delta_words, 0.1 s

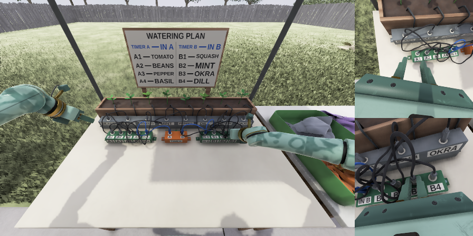R 312 513 435, 1 70 71, 100 -1 0, 15. L -419 380 399, 16 87 47, 94 1 -34, 34. Base. Head 0 43. Camera 575, 0 68 73, 100 0 0

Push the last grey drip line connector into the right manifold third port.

R down 1 tipaway 0 open 19 L right 0 B500500500
